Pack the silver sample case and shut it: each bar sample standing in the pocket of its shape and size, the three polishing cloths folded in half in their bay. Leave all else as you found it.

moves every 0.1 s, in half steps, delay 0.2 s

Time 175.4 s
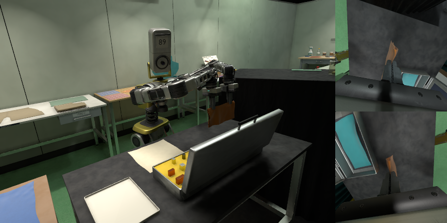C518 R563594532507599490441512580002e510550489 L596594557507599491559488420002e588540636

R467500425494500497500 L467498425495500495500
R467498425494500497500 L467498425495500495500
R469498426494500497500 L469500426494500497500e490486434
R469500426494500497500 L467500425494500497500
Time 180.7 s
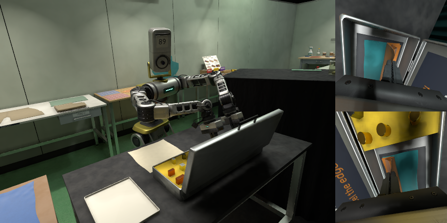C518 R554622463524591467446541573002e472569461 L587622487525591467555459427002e577554575

R486524516506500503500 L488524517505500505500
R488524517505500505500 L488524517503500504500
R488524517 L488524519504500502500
R486524518504500502500 L488522519504500502500
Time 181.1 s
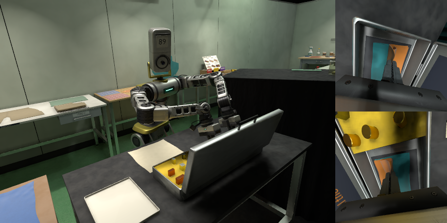C518 R552627467523593470445538574002e471571461 L585627491523593470555462426002e578555577

R486520516504500502500 L488520517504500502500
R488516513504500502500 L490518513504500502500
R493514509 L493514511e498498498
R495510505502500502500 L495510507502500500500
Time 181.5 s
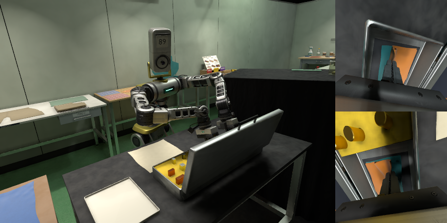C518 R549632471520594473444534575002e470574461 L582632495520594472556466425002e580557578

R496504503 L498504504502500500500
hold
hold
hold
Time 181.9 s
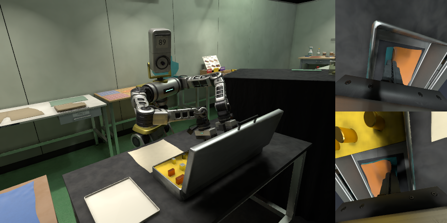C518 R548634472519594474443533576002e470575461 L581634497520594474556467424002e579556578

R500502500500500500516 L500500500500500500516
hold
R500500500
hold
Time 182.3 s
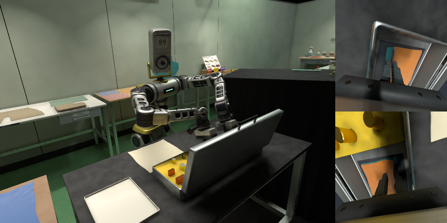C518 R548634472519594474443533576018e470575461 L581634497520594474557467424018e579556578

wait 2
R500492502 L498492502
R498486504 L498484504
R495478505502500500500e496482498 L497474508
R495472507 L493470507502500500500
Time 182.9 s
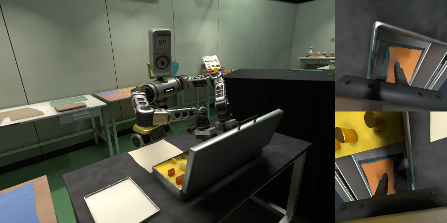C518 R548633472520594474443533576018e470574461 L580633497520594474556467424018e580556578

R495468507 L491466507
R493468509502500502500 L493466509502500502503
R493466509 L493464511502500502500
R491466509502500502507 L489460511504500502506
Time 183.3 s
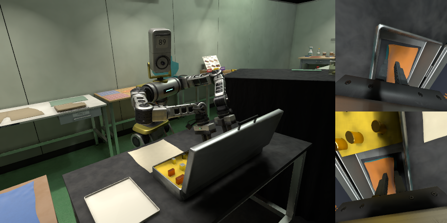C518 R546627474519595475443532576018e469571461 L579626499520595475557468424018e580552580

R487458508504500502500 L480450512505500505500
R478450511507500505507 L472446513509500507506e492468503
R464454512509498507500 L452460514509496507500e485470492
R448466510509496509505 L430482512509494507505e482480484
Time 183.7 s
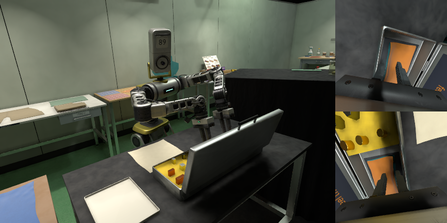C518 R544618476517596477443529577032e468568460 L576616501517596478558472423034e580548582

R433488504509492509500 L418502510509492509500e479490475
R421510501509490509505 L414512510509490509504
R418520498511488509500 L410520509509488507500
R418520498509488509504 L410520509509488507504
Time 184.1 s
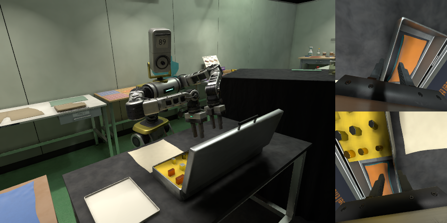C518 R531613478512598484438520576042e460565459 L561613504512598485563481425043e577543580

R418518498509490507500 L410518509509490509500
R416518498509490509505 L410518509507490509505e468502466
R416518496509488509500 L410518509507490509500e464500465
R418520498509488509503 L414516510507490507503
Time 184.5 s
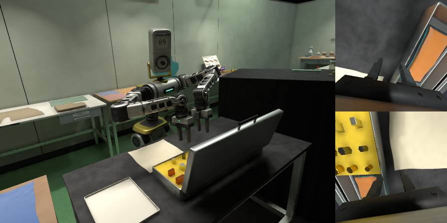C518 R513617477508599492431511572051e443567459 L541618506507599492570490429052e571544572

R428518499507490507500 L422514509507490507500
R438514498505492507500 L433514506507492507500
R454510498505494507500 L449510504505494505500
R468508498503496504500 L463506504503496504500
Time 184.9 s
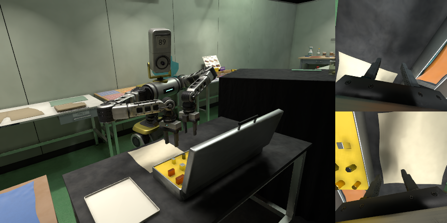C518 R497621477503600498425503566054e426568463 L523621508502600498575497434055e564544565

R482504500502498502500 L482504502
R494500499500500500503
R500500500500500500500 L500500500
hold
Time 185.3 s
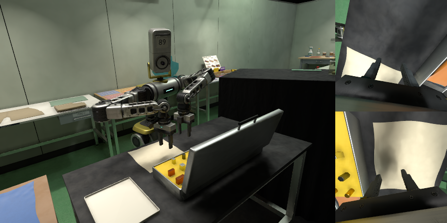C518 R490622476500600500423500564056e419568466 L517622508500600500577500436055e560546562

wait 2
B500500495
B500500482
B500500464
L498500500 B500500449
R498498500 B500500442
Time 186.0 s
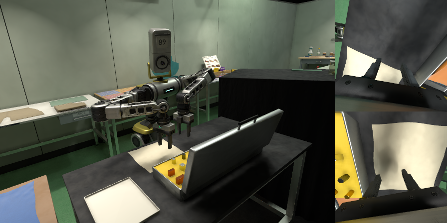C518 R488622476500600500424500565057e416568468 L515622507500600500576500435055e560546560

R498498500 L498500500 B500500443
B500500452
B500500467
B500500485
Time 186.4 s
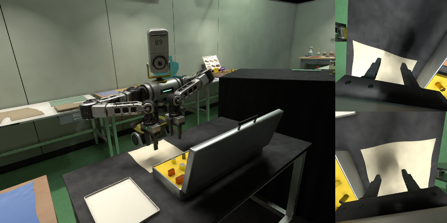C518 R470622476500600500436500577057e398568479 L502622502500600500564500423055e554546547

R504500500 L502500500
hold
hold
hold
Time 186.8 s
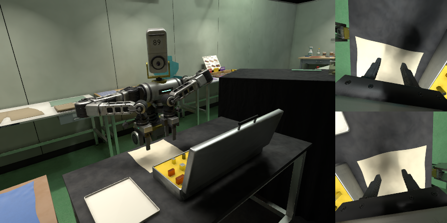C518 R464622476500600500441500581057e392568484 L497622500500600500559500419055e552546542

hold
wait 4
R498512500 L498512500
R494524499 L496524500
R490538499 L492540499
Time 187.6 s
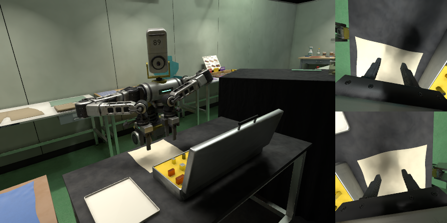C518 R464622476500600500441500581057e392568484 L497622500500600500559500419055e552546542

R488548499 L490548499
R490548499 L490548499
R492540499 L494540499
R496530500 L498530500
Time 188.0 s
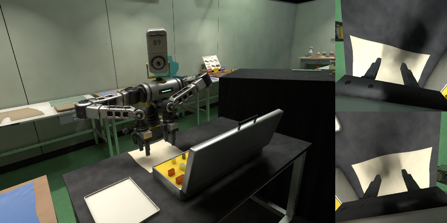C518 R462631476500600500441500581057e391569485 L495631500500600500559500419055e550551541

R498522500 L500522500
R500518500 L500518500e492502497
R500516500 L500516500e494504497
R500512500 L500510500e500510498
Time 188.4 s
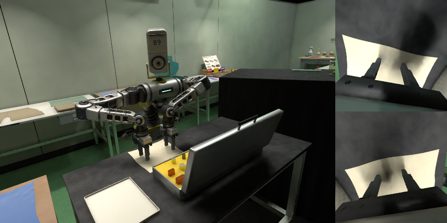C518 R461637476500600500441500581057e391570485 L495637500500600500559500419055e549555539

R502506500 L500506500e504516498
R500504500 L500504500
R500504500500500500497
R500504500500500500509
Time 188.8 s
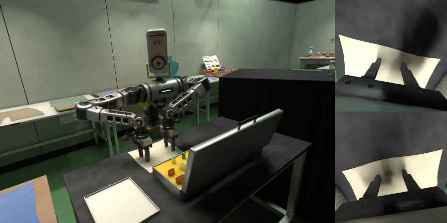C518 R461639476500600500441500581057e391570485 L495639500500600500559500419055e549557539

hold
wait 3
R500504500500500500496 L500504500500500500497
hold
L500504500500500500497
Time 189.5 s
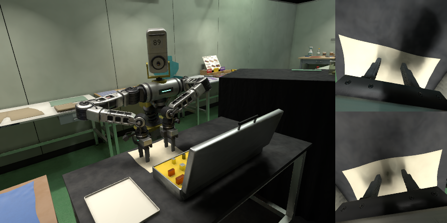C518 R461639476500600500441500581056e391570485 L495639500500600500559500419054e549557539

R500504500500500500497
hold
hold
R500504500500500498495 L500504500500500500496
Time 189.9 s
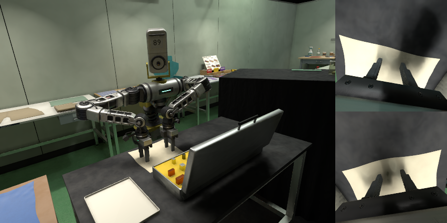C518 R461639476500600500441500581050e391570485 L495639500500600500559500419050e549557539

hold
L500504500500500500497
hold
R500504500500502500494 L500504500500500500496
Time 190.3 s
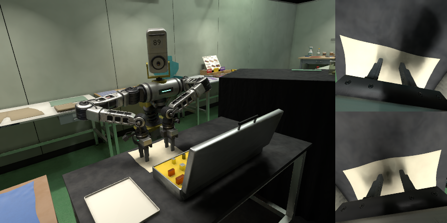C518 R461639476500600500441500581045e391570485 L495639500500600500559500419046e549557539

hold
R502504498500500500500 L502504500500500500497
hold
R500504498500500500494 L502504500500500500496
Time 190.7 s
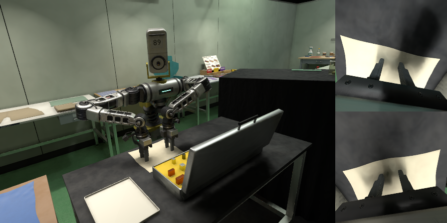C518 R461639476500600500441500581040e391570485 L495639500500600500559500419040e549557539

hold
R500504500500500500497
hold
R500504500500500500496 L502504498502500500493
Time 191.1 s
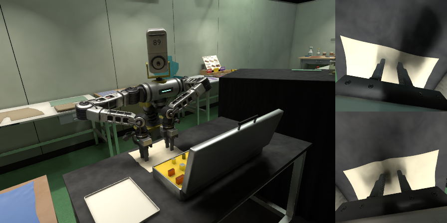C518 R461639476500600500441500581032e391570485 L495639500500600499559500419034e549557539

hold
R500504500500500500497 L500504500
hold
R500504500500500500496 L500504500500500500495
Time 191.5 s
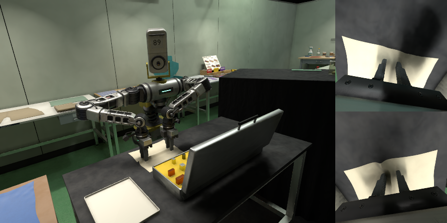C518 R461639476500600500441500581028e391570485 L495639500499600500559500419027e549557539

hold
R500504498500500500497 L500504500500500500497
hold
R500504498500500500496 L500504500500500500496
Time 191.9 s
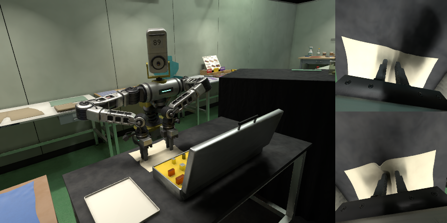C518 R461639476500600500441500581022e391570485 L495639500500600500559500419022e549557539

hold
R500504500500500500497 L500504500500500500497
hold
R500504500500500500496 L500504500500500500497
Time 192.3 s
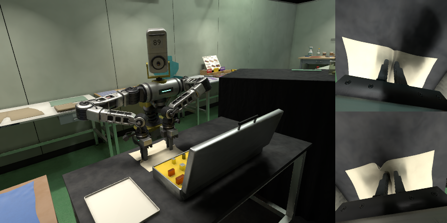C518 R461639476500600500441500581016e391570485 L495639500500600500559500419016e549557539

hold
R500504500500500500497 L500504500502500500497
hold
R500504500502500500497 L500504500500500500497
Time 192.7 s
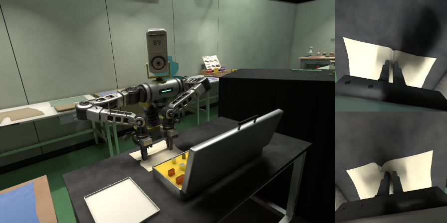C518 R461639476500600500441500581010e391570485 L495639500500600499559500419011e549557539

hold
R498504500500500500504 L500504502500500500504
hold
hold
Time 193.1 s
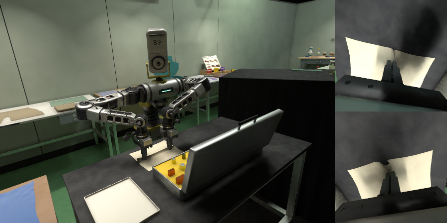C518 R461639476500600500441500581002e391570485 L495639500500600500559500419002e549557539

R500500500 L500500500
hold
hold
hold
hold
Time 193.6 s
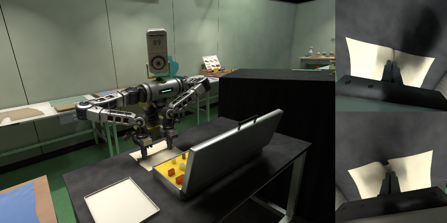C518 R461639476500600500441500581003e391570485 L495639500500600500559500419003e549557539

R500500500500500500495 L500500500500500500495
hold
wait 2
R500490500 L500490500
R500478500 L500478500
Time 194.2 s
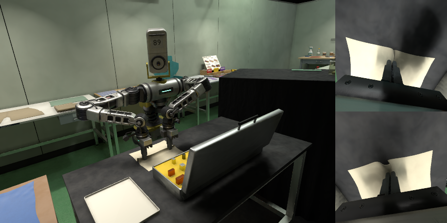C518 R461639476500600500441500581002e391570485 L495639500500600500559500419002e549557539

R500464500 L500464500
R500456500 L500456500
R498452500 L500452500
R498452500 L500450500
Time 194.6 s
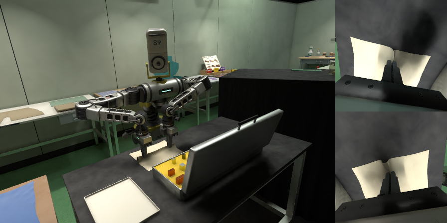C518 R461635476500600500441500581002e390570485 L495635500500600500559500419002e550555540

R500452500 L500450502
R500450500 L500452500e501470508
R502450500 L502452500
R502452500 L504450500
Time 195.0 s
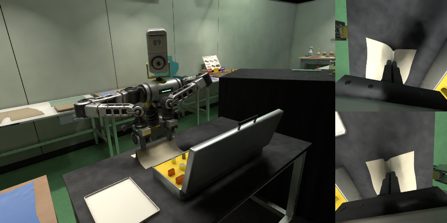C518 R461624476500600500441500581002e390568486 L495624500500600500559500419002e551550541

R508452503 L508450503
R512448503498500500500 L511450505498500498500
R517446506498500498500 L517446508
R523444507496500498500 L523444509498500498500e517464522
